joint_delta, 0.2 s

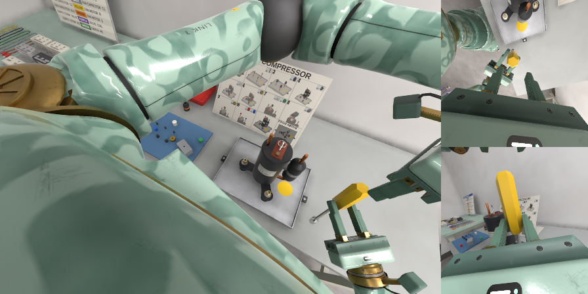R joints -18 19 -12 115 134 -42 81, 361 -93 240, 60 78 18, 78 -62 4, 32. L joints 96 -4 -82 89 133 -122 30, 369 -96 368, 0 0 -100, 96 -26 0, 46. Torso joints 403. Base. Head 44 59. Camera 94 47 664, 37 36 -86, 69 -72 0

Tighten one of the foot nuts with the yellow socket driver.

R472426525486533482439468 B500500500 E499500
